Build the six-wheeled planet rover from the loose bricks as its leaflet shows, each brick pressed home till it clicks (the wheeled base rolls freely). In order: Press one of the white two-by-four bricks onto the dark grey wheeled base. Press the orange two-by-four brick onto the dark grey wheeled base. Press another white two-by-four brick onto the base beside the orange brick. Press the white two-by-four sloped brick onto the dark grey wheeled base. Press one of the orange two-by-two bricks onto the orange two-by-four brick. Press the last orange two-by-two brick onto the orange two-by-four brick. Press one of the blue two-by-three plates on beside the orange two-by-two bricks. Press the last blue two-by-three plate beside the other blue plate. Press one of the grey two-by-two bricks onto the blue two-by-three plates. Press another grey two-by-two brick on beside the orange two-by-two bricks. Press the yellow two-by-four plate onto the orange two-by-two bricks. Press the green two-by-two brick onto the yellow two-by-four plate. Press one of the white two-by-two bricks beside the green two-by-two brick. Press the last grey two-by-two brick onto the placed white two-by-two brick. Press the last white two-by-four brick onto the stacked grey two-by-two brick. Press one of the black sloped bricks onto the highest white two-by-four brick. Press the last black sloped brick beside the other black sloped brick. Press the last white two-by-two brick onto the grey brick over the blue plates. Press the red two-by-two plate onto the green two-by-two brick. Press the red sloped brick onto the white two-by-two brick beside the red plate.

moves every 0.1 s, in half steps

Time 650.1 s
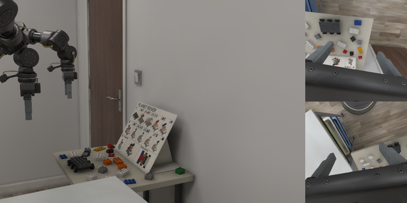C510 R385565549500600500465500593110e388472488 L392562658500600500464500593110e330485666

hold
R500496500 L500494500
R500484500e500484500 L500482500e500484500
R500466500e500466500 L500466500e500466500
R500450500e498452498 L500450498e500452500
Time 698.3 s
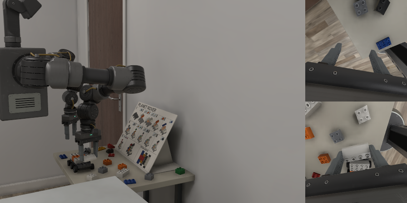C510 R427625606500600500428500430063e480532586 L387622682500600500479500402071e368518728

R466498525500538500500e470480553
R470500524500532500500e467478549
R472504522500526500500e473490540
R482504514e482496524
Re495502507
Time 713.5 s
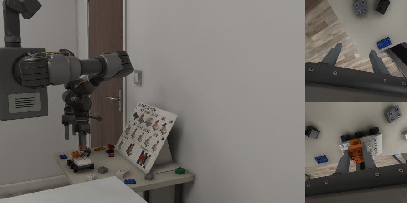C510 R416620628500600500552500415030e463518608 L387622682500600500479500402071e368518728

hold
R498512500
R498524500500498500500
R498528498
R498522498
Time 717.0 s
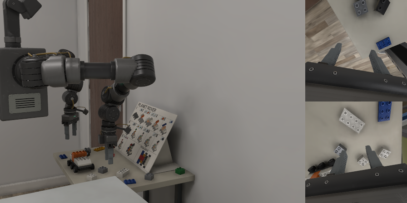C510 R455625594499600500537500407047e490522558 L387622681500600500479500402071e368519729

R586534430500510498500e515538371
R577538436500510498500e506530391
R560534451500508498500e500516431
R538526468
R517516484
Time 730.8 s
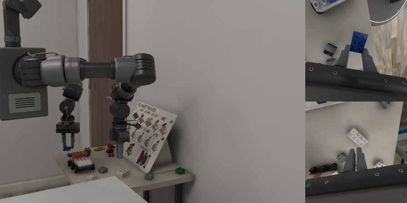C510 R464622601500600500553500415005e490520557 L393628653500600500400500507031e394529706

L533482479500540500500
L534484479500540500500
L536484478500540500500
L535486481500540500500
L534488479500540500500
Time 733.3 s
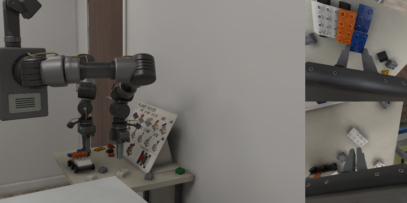C510 R464622601500600500553500415005e490520557 L418626636500600500446500584031e407524686

L500512498
L500510500
L498510500
hold
hold
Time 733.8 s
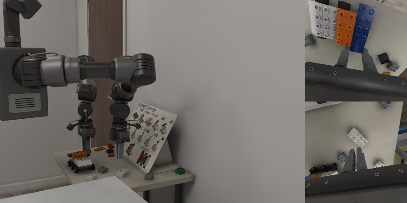C510 R464622601500600500553500415005e490520557 L418628636500600500446500584031e407526686

hold
L500502500
L500500500500500500510
L500500500500500500508
hold
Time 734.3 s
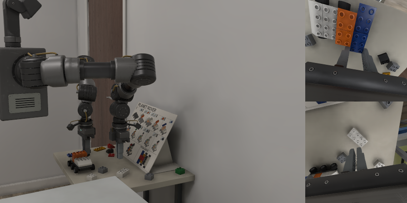C510 R464622601500600500553500415005e490520557 L418628636500600500446500584034e407526686

hold
L498496500
L498482500
L498468500
L491468494
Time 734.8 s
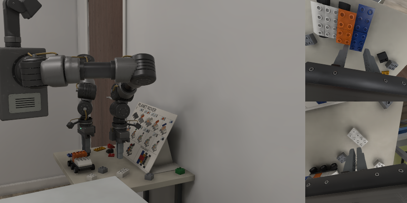C510 R464622601500600500553500415005e490520557 L418625636500600500446500584039e407523686

L478478484500500500469
L471490479
L474496481
L484500489
L493500495
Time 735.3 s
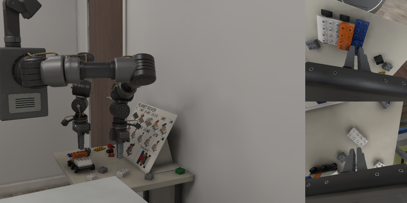C510 R464622601500600500553500415005e490520557 L413622632500600500446500584009e408522684

hold
hold
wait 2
L500512500
L500522500
L500524498
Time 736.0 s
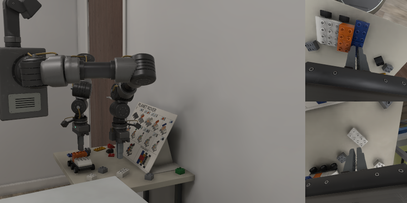C510 R464622601500600500553500415005e490520557 L413624632500600500446500584005e408524684

L500518500
L500514500
L498516500
hold
hold
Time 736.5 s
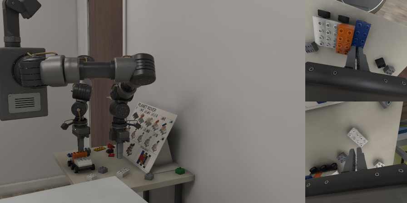C510 R464622601500600500553500415005e490520557 L413627632500600500446500584005e408526684

L498506500
L498498502
L499484504500498500500
L498470511500492500500
L497474525500478500500
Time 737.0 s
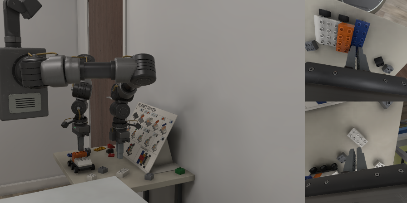C510 R464622601500600500553500415005e490520557 L413624633500600500445500583005e408523685

L496488540500466500540
L495500548500460500540
L498504549500460500540
L498508549500458500537
L495510548500458500500
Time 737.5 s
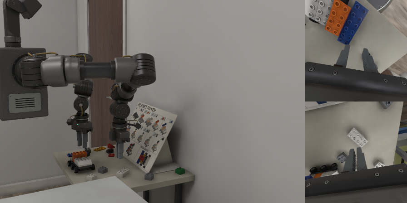C510 R464622601500600500553500415005e490520557 L412623644500600500421500561039e402523695

L495510548500458500500
L497510547500460500500
L497510547500460500500
L497512547500458500500e472506534
L495512548500458500500e472506532
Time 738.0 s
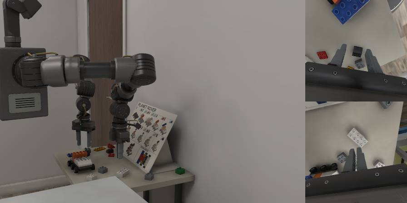C510 R464622601500600500553500415005e490520557 L411626656500600500404500529048e395525705

L495514548500460500500e470504535
L495514548500460500500e468508535
L497514547500460500500
L497514546500458500500
L497516546500458500500
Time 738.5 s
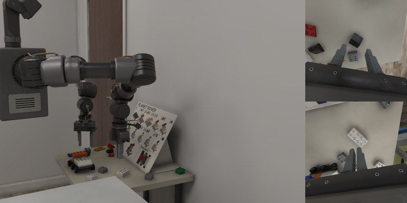C510 R464622601500600500553500415005e490520557 L411629668500600500400500494048e388528714

L497516546500458500500
L497518546502460500500
L496518542502468500500
L497518535500476500500
L498512523500486500500
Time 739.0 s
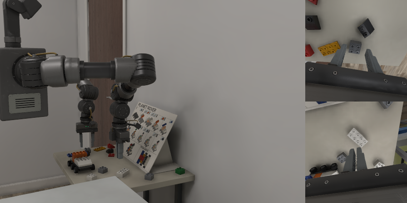C510 R464622601500600500553500415005e490520557 L410634678500600500407500464048e381531720

hold
hold
hold
hold
L500514498
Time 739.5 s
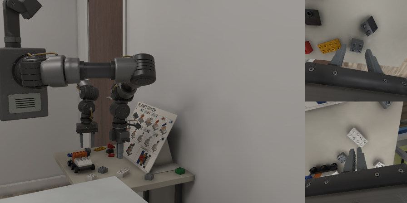C510 R464622601500600500553500415005e490520557 L410634679500600500408500462048e380532720

L499528496
L499532496
L502522500
L500512500
hold
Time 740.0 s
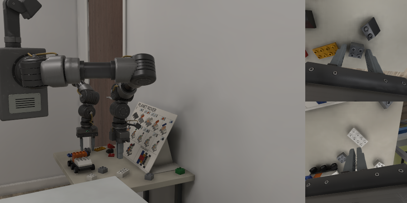C510 R464622601500600500553500415005e490520557 L410640679500600500407500462048e380536719

hold
L500500500500500498472
hold
hold
hold
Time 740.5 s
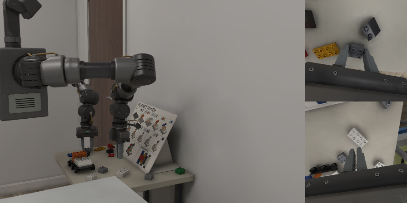C510 R464622601500600500553500415005e490520557 L410640679501600500407501462031e380536719

hold
hold
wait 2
L499472494500498500500
L498446482500494500500
L499424455500492500500
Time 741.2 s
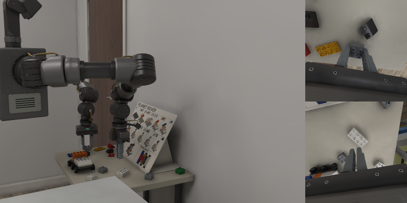C510 R464622601500600500553500415005e490520557 L410635678501600500408501460030e380533720

L500422429500492502500
L499432406500490502500
L499448394500490502500e569468435
L499464386500490500500e574478422
L499476384500490500500
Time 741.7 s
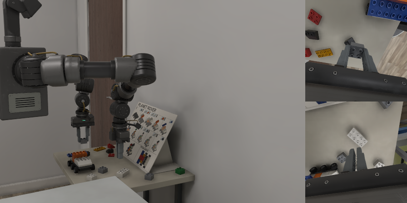C510 R464622601500600500553500415005e490520557 L410620655501600500412501453030e394524707

L497490384498490500500
L497498394498492500500
L499508414498494500500
L498512441500496500500
L500508471
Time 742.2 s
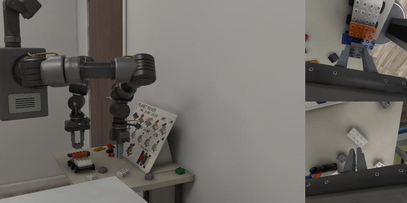C510 R464622601500600500553500415005e490520557 L409620631500600500415500447030e407526687

hold
hold
L498500500
hold
L500504498
